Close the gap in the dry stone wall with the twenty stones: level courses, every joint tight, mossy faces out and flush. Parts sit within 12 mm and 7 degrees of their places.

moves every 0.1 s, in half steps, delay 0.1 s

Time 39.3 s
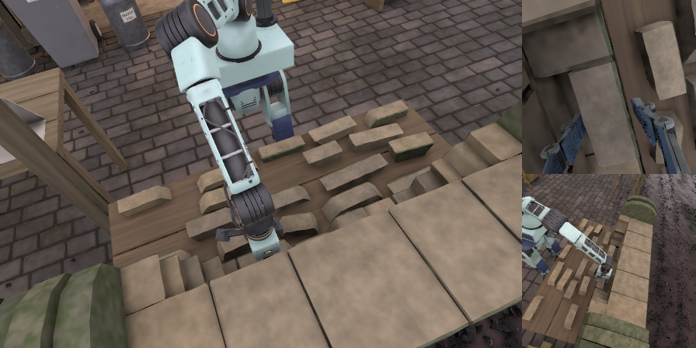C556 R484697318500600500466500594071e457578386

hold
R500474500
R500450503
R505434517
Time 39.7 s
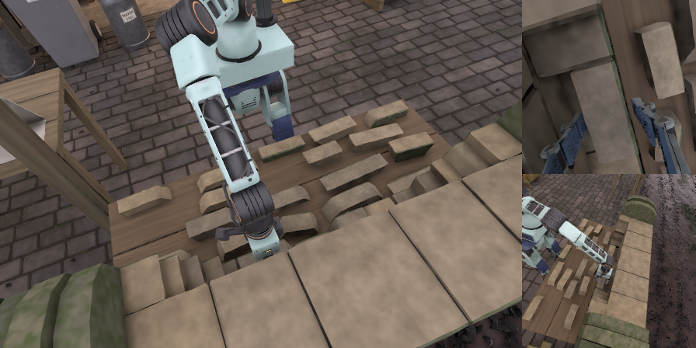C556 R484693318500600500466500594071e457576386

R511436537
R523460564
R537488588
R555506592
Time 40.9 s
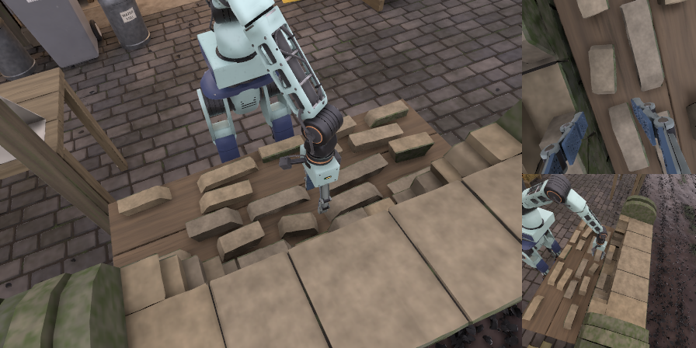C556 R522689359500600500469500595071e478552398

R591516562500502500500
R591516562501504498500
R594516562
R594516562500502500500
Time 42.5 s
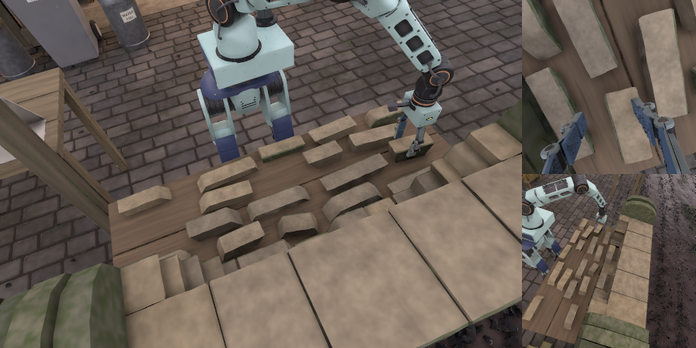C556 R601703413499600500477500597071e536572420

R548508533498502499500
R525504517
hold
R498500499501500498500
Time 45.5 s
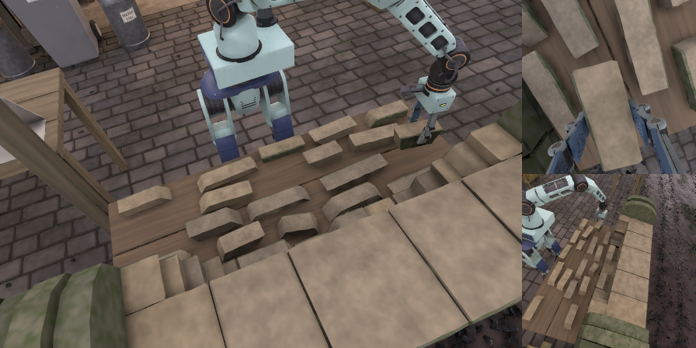C556 R608695418500600500486500599059e540572426

R446466465500560500500
R441478461500564500500
R440480460500566500500
R441480461502566501500
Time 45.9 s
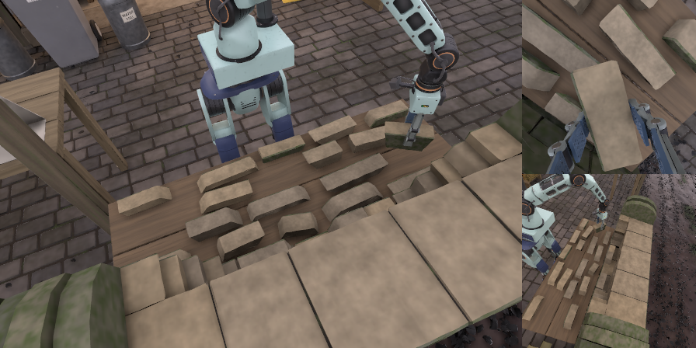C556 R596689410501600500531500595059e533561425

R440480460502566501500
R440480460500564500500
R440480460499564502500
R437480457500564503500
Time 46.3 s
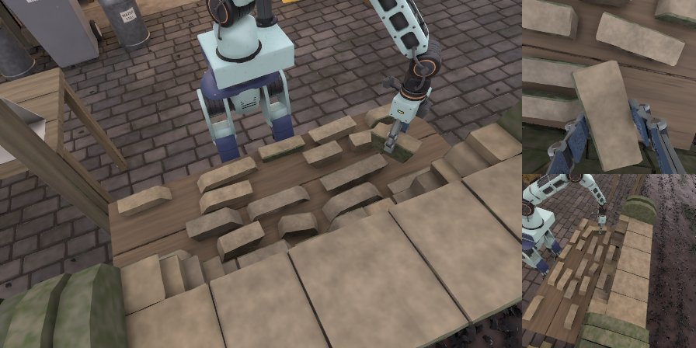C556 R583687401500600500573500568059e527554424

R436480455500566500500
R433482452500566500500
R433480452500566500500
R433480452502564501500
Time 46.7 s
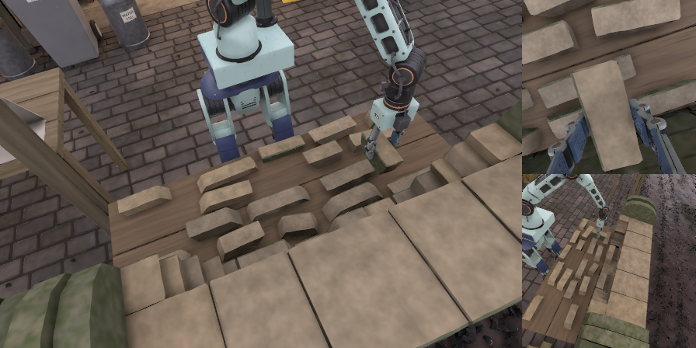C556 R570684391500600500597500525059e522549424

R430478450499564502500
R428478446499564502500
R426478442500566500500
R425478437500566500500
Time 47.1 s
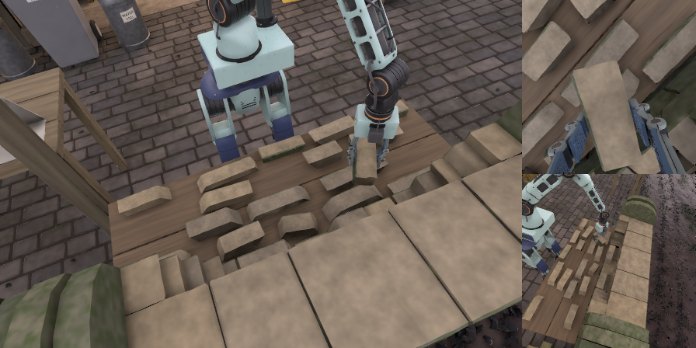C556 R555681380500600500597500475059e517545423

R421478435500566500500
R423476433500564500500
R420476427499562502500
R424478425499556502500
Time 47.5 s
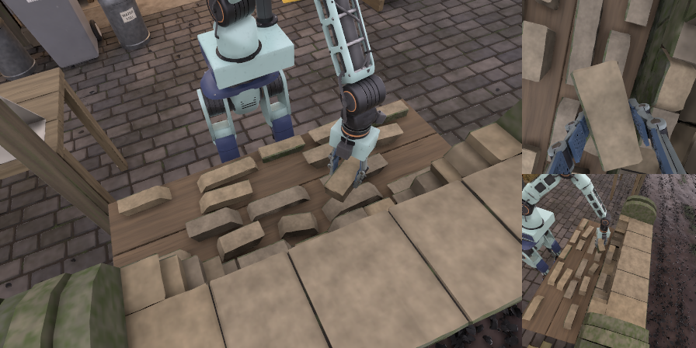C556 R538677365500600501573500431059e511544419

R431482422498550499500
R441484420498540499500
R446486416497532500500
R457488420499522502500
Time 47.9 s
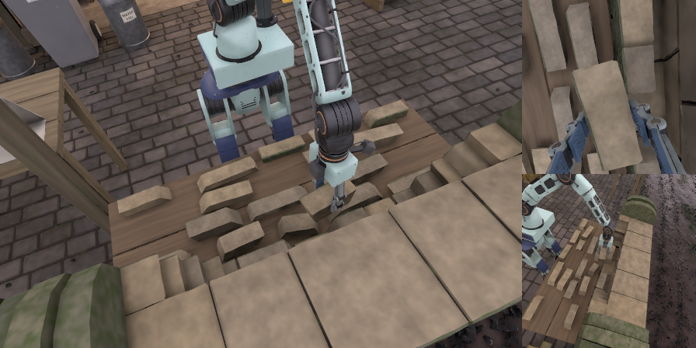C556 R524675348500600501545500411059e506547413

R461490420499516502500
R474492433498510499500
R483492448
R491490473
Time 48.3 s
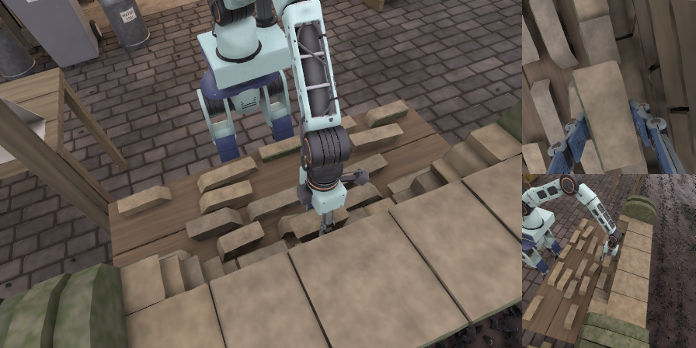C556 R517675332500600501535501406059e503556404

R496492492
hold
hold
hold
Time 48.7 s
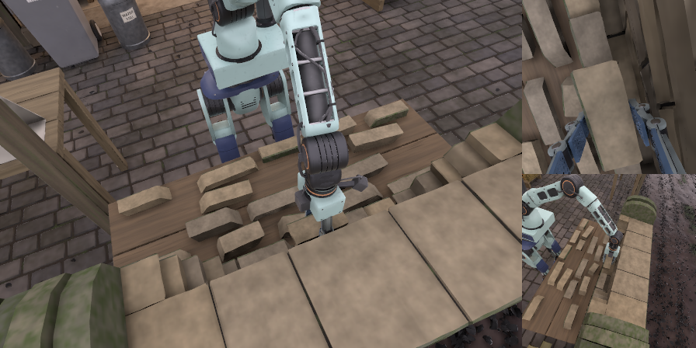C556 R516675329500600500535500406059e503558402

hold
R499488502
hold
hold
R500490500500502500500
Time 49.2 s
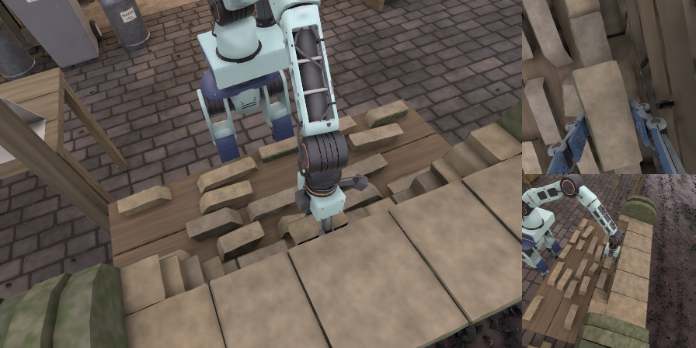C556 R516675329500600500535500406059e503557402

hold
hold
R498512503
R498534503
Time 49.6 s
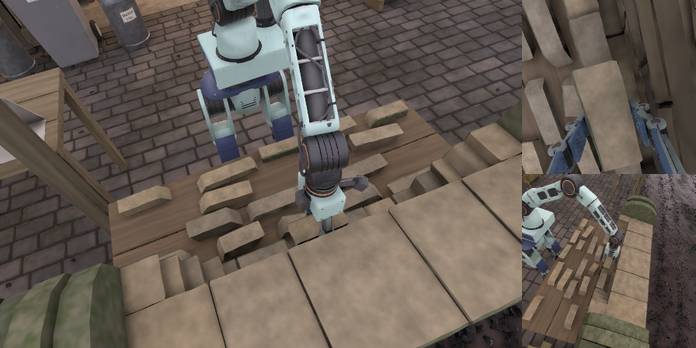C556 R516675329500600500534500406059e503558402

R498552503
R500554500
R499550502
R500542503
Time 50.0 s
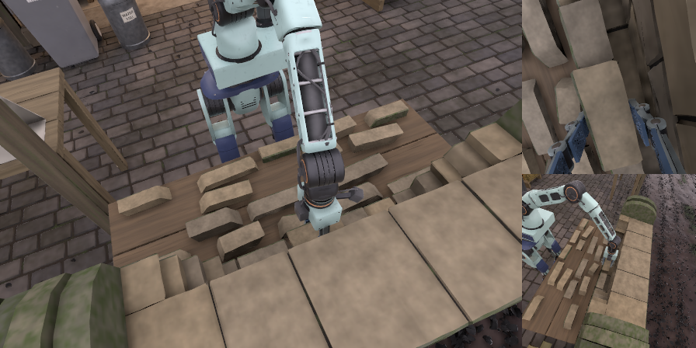C556 R516688329500600500534500406059e504564399

R500530500
R500520500
R500510500
R503506502500500500512
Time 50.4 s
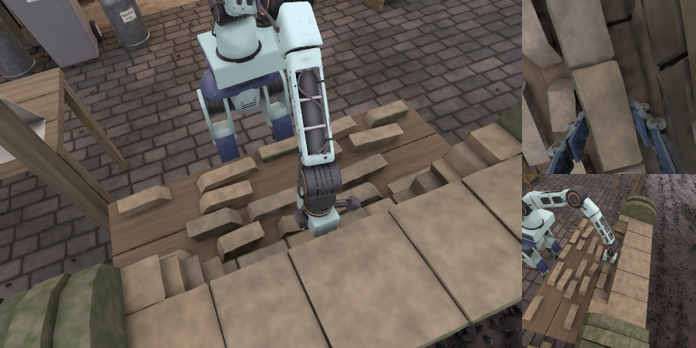C556 R516696329500600500534500406059e504569396

hold
hold
R498504503501500498500
hold
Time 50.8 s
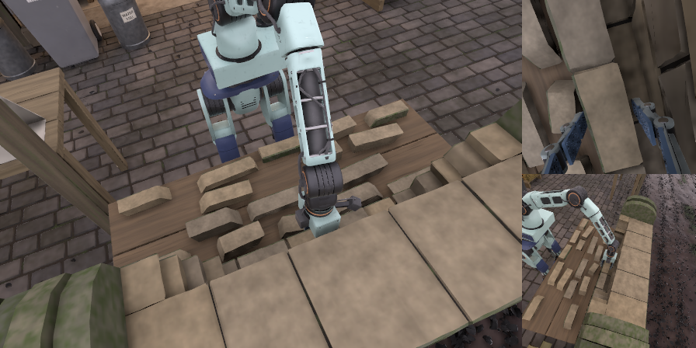C556 R516696329500600500534500406071e505570396

hold
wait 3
R498502499
hold
hold
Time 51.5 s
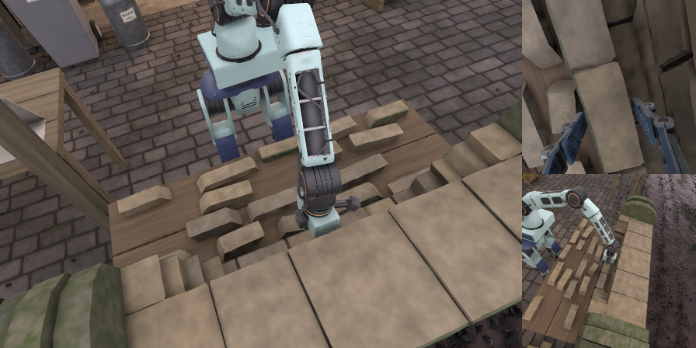C556 R516696329500600500534500406071e504570396

hold
R500476500
R498450503
R487432510
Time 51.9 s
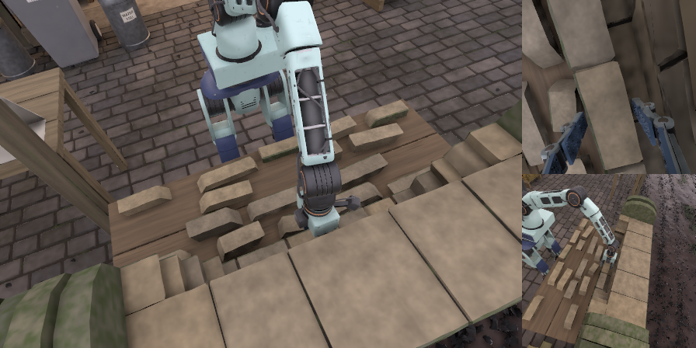C556 R516693329500600500534500406071e504569396

R473436522
R446458539
R424488554e457444519
R410510556500498500500
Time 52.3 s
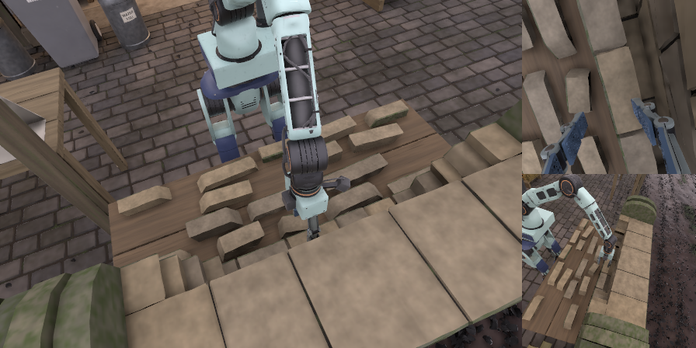C556 R507683336500600500534500406071e500557401

R406520548
R407534533502498501500
R407544521502498501500
R408556506
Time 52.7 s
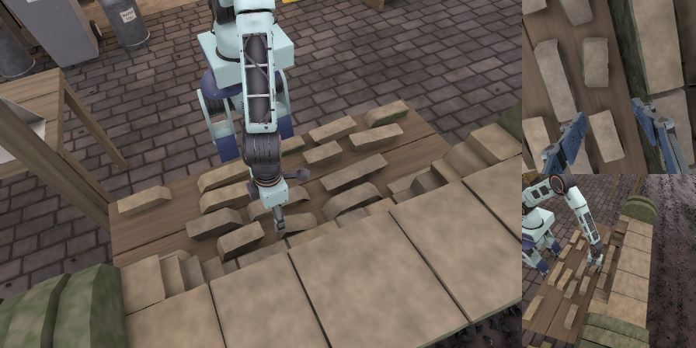C556 R487688345500600500535500406071e489550402

R411560496500498500500
R416564490500496500500
R420560488
R436546490500498500500
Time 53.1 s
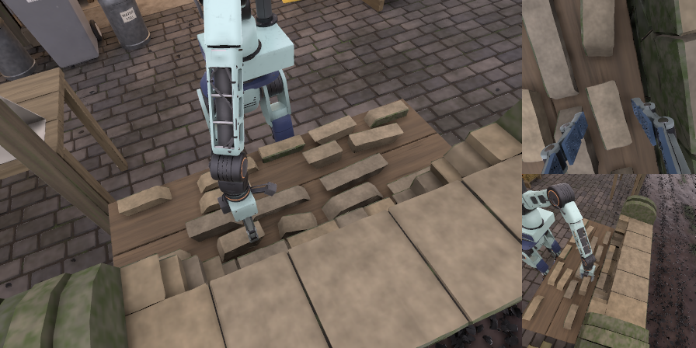C556 R468701344501600500537500407071e477558394

R454534494499498502500
R477518497
hold
hold
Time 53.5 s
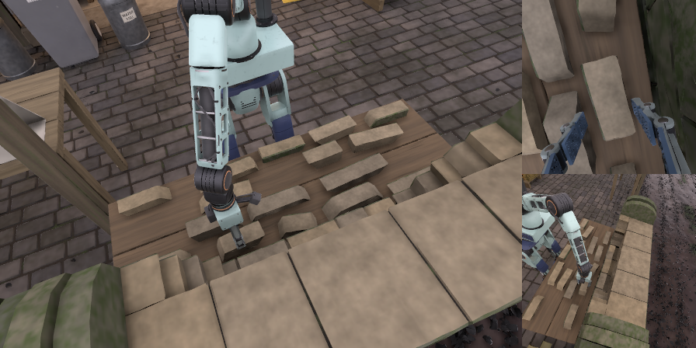C556 R460707343500600500538500408071e471565391

R500500500
hold
R500508500
R497522500
R496536502
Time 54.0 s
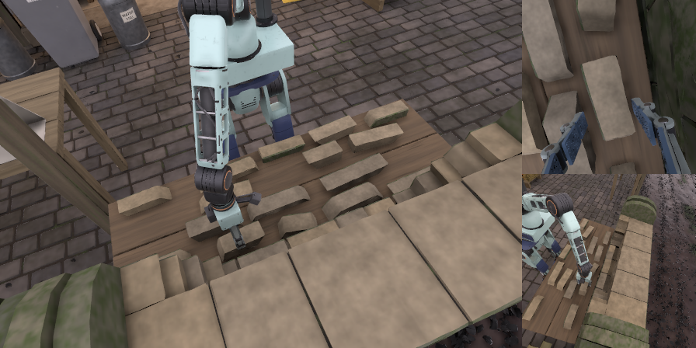C556 R460708343500600500538500408071e471565390

R497540500
R500536500
R500532500
R500522500
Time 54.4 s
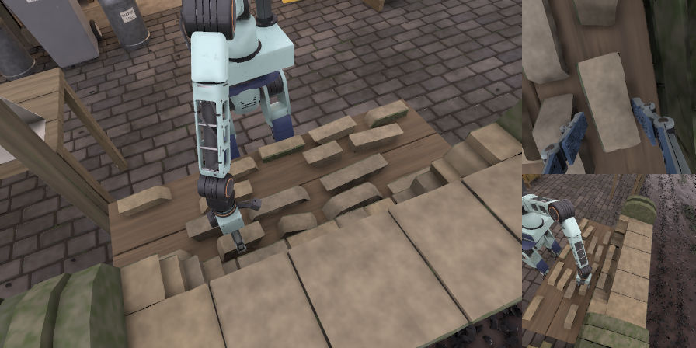C556 R460716343500600500538500408071e470571388

hold
hold
R500500500500500500473
hold
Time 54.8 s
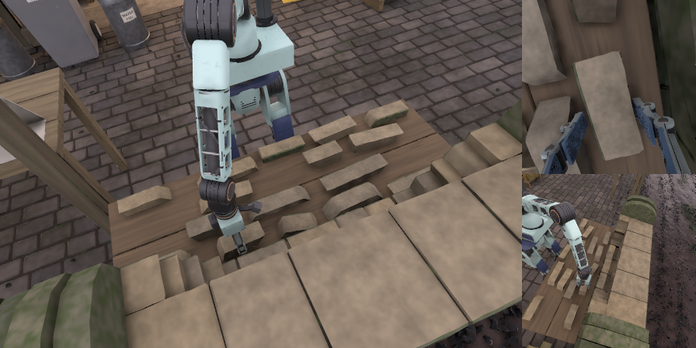C556 R460719343500600500538500408071e470573387

hold
hold
hold
hold
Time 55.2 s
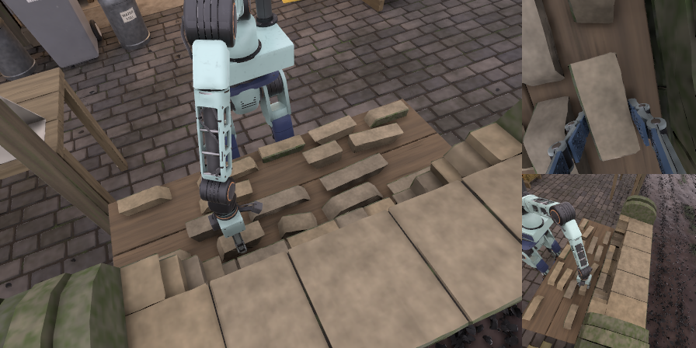C556 R460719342500600499538499408059e470573387

R498478506
R498452506
R500422497
R500402497
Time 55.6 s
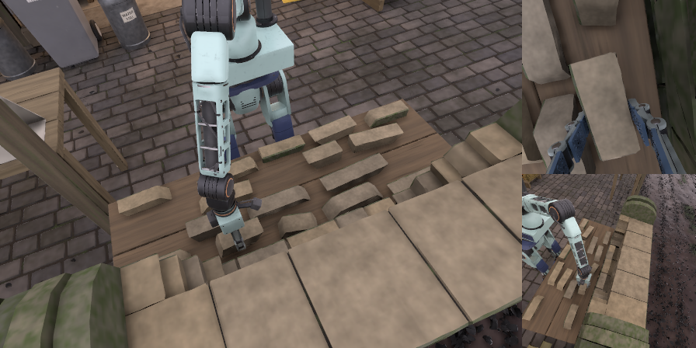C556 R460713343500600500538500408059e470570388

R505396494
R513400490
R528406481500502500500
R541410471
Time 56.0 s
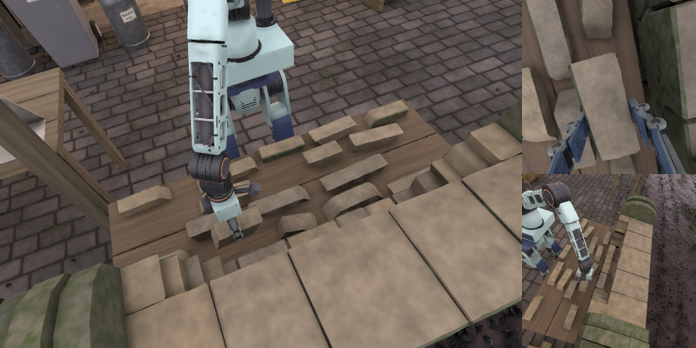C556 R461693342500600500538500407059e473556395

R550412463500502500500
R553414463500504500500
R552418460
R552422457498502499500
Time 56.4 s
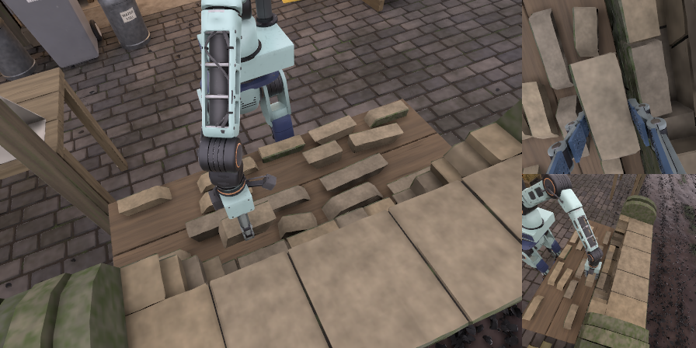C556 R472675334500600501536501407059e479550400

R548434449498502499500
R546450442
R535470446
R522484456
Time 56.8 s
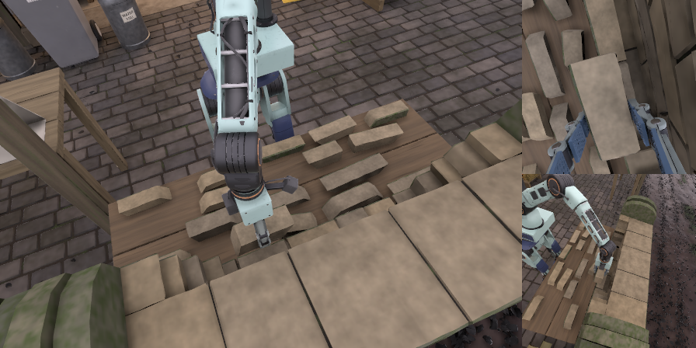C556 R483664322500600501535501406059e484551400

R510490475497502500500
hold
hold
hold
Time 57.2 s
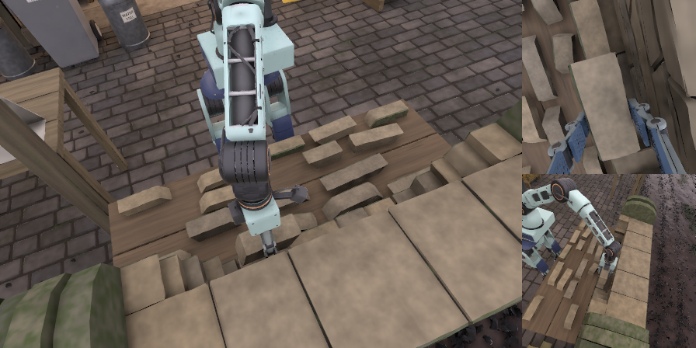C556 R485663318500600500534500406059e485556397

hold
hold
R488506498
R479522494
R471534492
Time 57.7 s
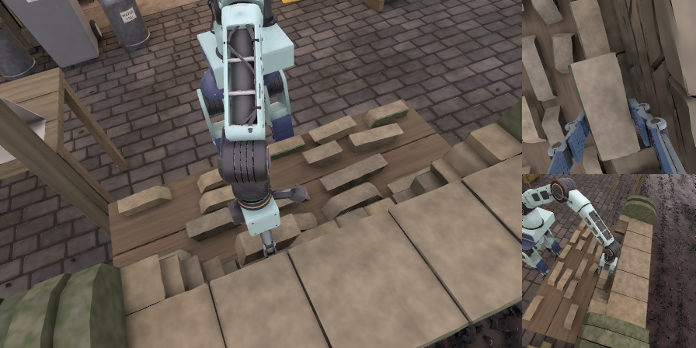C556 R484664318500600500534500406059e485556397

R470538489
R469538491
R472536490500500500500
R478528493
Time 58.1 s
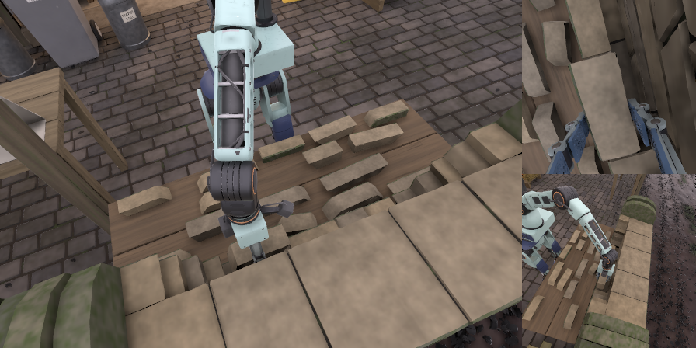C556 R478674315500600500534500406059e482562393

R481522495
R484516495
R487512497
R491504498
